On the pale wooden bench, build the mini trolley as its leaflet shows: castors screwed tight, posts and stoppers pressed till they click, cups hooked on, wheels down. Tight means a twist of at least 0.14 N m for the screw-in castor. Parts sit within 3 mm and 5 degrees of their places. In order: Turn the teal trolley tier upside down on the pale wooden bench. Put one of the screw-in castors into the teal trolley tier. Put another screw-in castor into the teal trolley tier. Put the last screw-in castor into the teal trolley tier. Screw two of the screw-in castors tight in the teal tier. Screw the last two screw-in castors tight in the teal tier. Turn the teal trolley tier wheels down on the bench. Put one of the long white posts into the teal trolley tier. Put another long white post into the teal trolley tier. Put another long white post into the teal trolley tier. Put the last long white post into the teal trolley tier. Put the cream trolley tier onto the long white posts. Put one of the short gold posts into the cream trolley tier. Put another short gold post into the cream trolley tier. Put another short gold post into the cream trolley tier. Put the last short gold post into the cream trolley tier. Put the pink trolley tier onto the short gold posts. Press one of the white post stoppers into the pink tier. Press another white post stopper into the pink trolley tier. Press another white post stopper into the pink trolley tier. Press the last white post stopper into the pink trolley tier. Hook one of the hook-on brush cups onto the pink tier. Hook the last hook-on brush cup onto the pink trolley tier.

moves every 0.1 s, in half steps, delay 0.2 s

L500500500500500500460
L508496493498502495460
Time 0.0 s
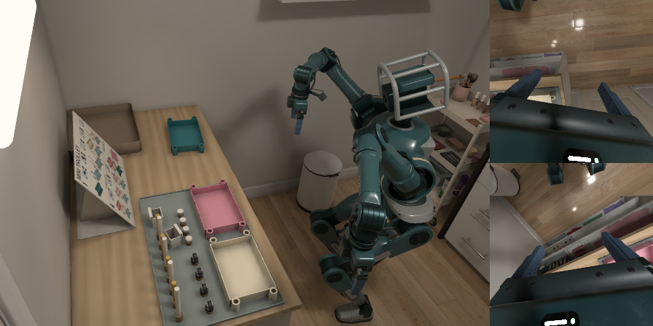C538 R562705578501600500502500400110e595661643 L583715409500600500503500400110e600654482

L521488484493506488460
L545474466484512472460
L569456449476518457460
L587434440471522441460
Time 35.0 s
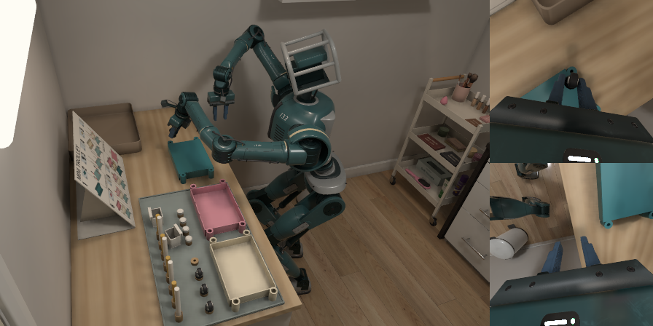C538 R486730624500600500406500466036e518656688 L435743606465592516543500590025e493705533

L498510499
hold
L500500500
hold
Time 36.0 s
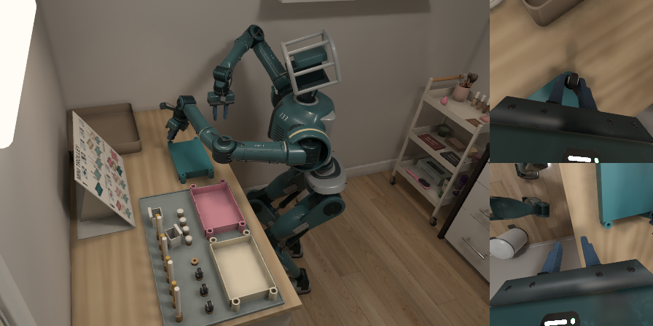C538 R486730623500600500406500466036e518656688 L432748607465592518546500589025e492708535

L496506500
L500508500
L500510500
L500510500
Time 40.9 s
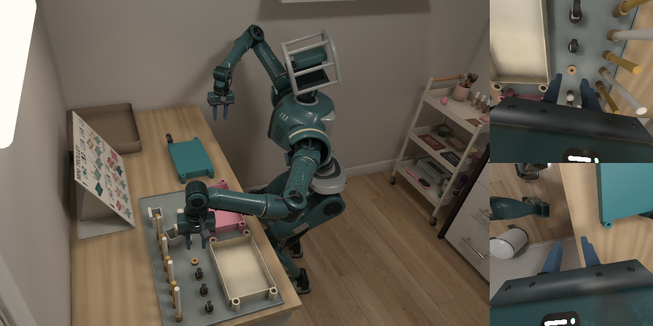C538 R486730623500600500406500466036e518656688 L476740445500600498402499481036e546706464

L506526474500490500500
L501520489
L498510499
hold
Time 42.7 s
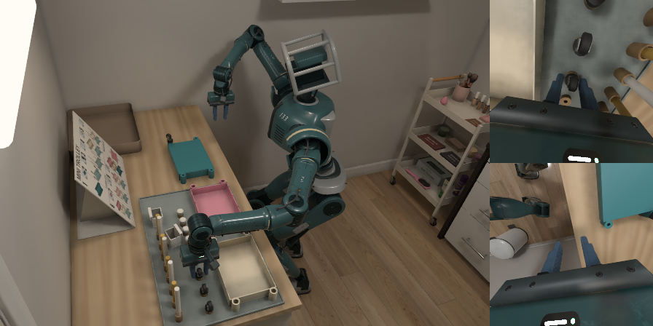C538 R486730623500600500406500466036e518656688 L479759436500600500406500467031e549710463

L500500500500500500469
hold
hold
hold
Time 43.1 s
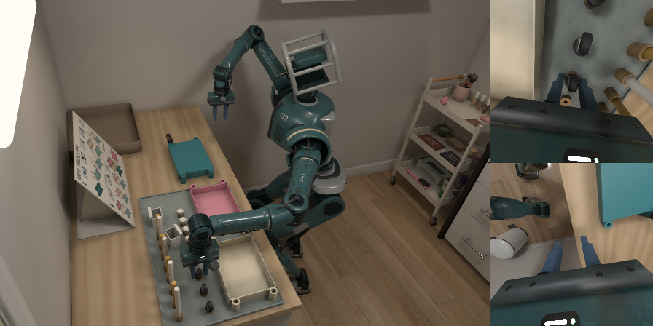C538 R486730623500600500406500466036e518656688 L479759436500600500406500467026e549709463

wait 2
L500492500
L500480500
L499460502
L498448508
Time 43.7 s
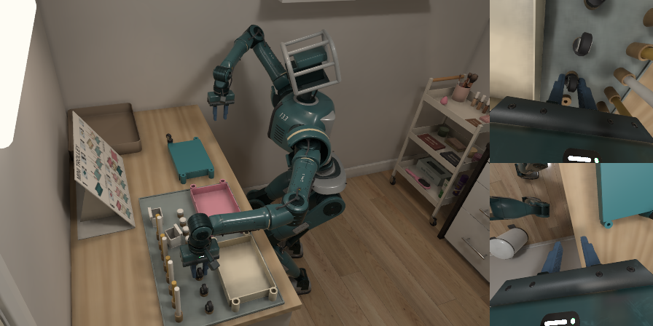C538 R486730623500600500406500466036e518656688 L479758436500600500406500467025e549709463

L492446525
L486452547
L478464574
L472476595500498500500
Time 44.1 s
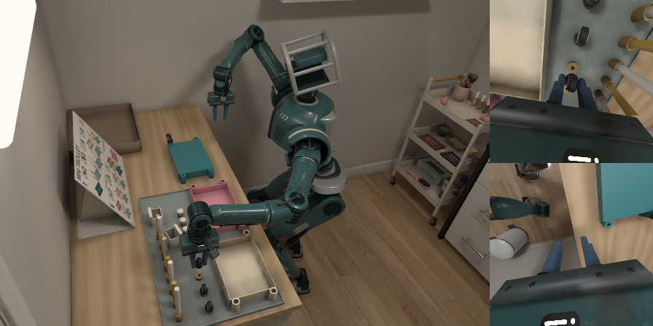C538 R486730623500600500406500466036e518656688 L478748439500600500406500467025e548707463

L467488609
L465492612
L465492612503498499500
L467490613
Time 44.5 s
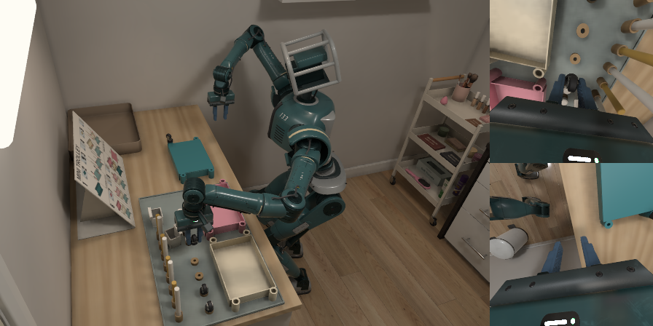C538 R486730623500600500406500466036e518656688 L472743459500600499406499466025e546707464

L467490613
L466490615500498500500e449494526
L465490614e445488531
L466490610502498501500e444492533
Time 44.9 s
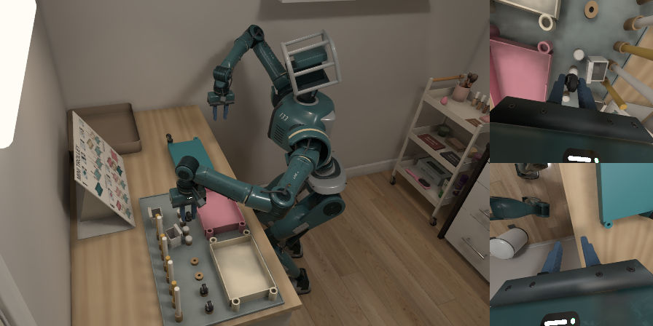C538 R486730623500600500406500466036e518656688 L465741482500600500406500465025e537707467

L466494610
L469496609503498499500
L469500609
L467500609500498500500e443486552
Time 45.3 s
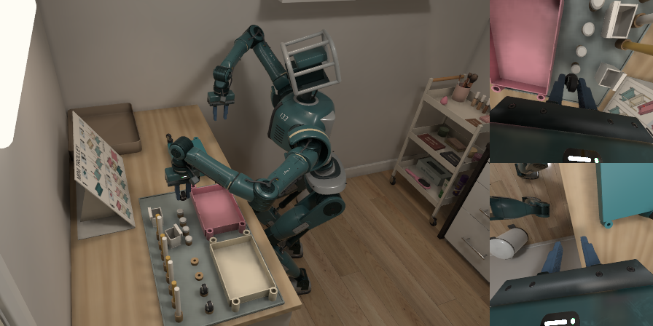C538 R486730623500600500406500466036e518656688 L458740505500600500407500463025e526706474

L466502610e442478559
L466502610500498500500e444482564
L467504613
L465508612502498501500
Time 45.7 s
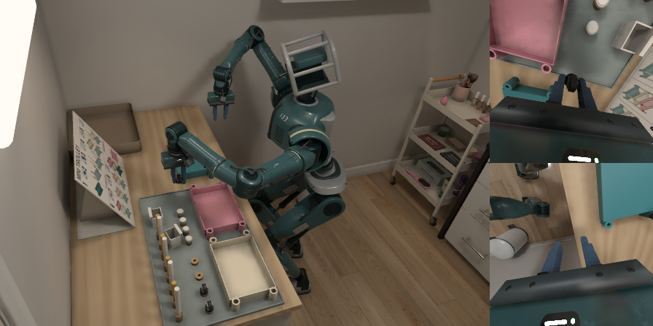C538 R486730623500600500406500466036e519657688 L451740528500600499407500462025e513704485

L465506612
L467504613500498500500
L467504613
L466506610
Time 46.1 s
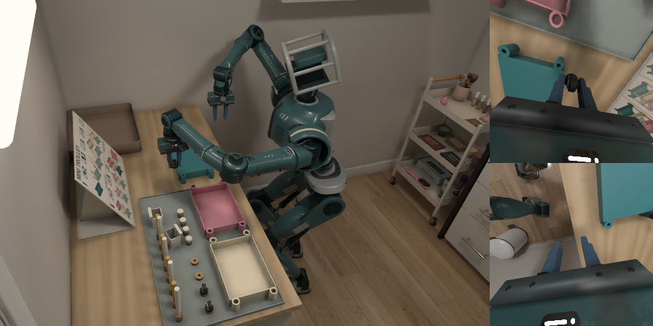C538 R486730623500600500406500466036e518656688 L444741551500600500408500461025e501702502

L469506601501498503500
L474504590
L482502565502498501500
L489502541
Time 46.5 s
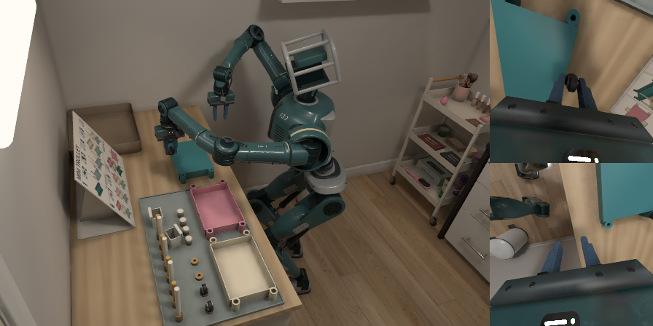C538 R486730624500600500406500466036e518656688 L437742573500600499409500460025e494701523

L494500517
L497500505
hold
hold
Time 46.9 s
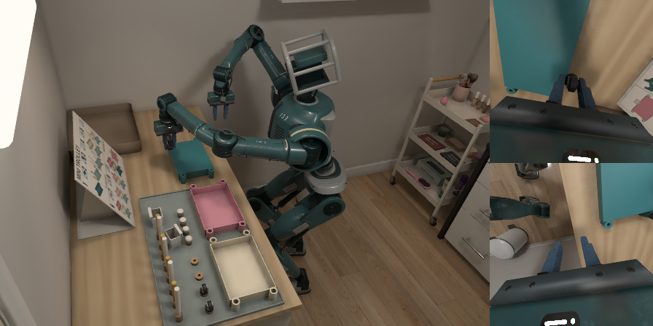C538 R486730623500600500406500466036e518656688 L435742581500600500409500459025e493700534

B497500495
B491501483
B482502465
R502498501 B474503449
B469504438
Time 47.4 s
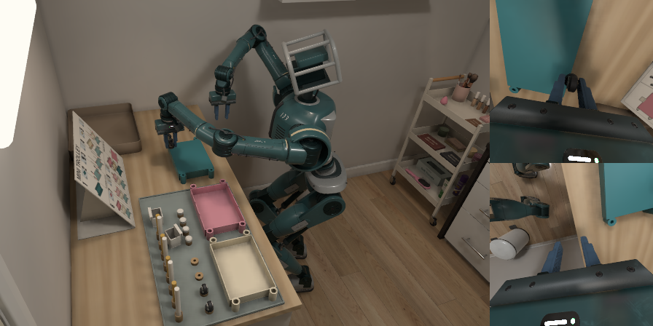C538 R489730626500600500405500468036e522656689 L437743585500600500408500462025e493700535

B466505434
B468505437
B472504445
B480503460
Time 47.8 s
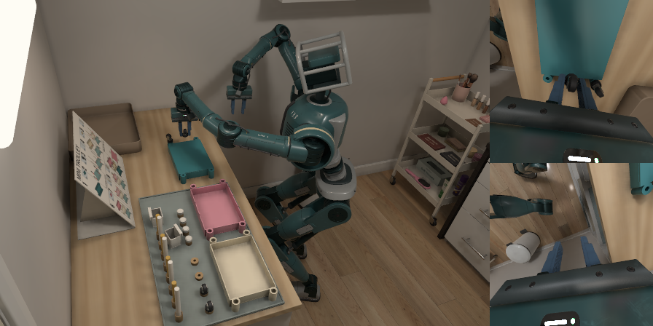C538 R509730640500600500401500486036e550656696 L450743609500600500402500479025e496700549

B490502479
hold
hold
hold
